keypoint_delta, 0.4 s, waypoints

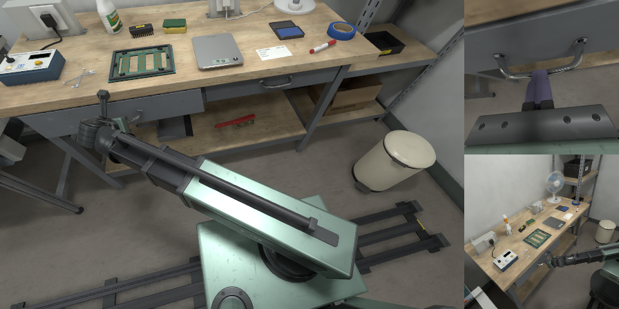R -398 514 449, -18 64 74, 97 0 23, 0. Base. Camera 1219, 0 85 53, 100 0 0

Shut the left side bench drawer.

R489500544496500499505500501 B500500500
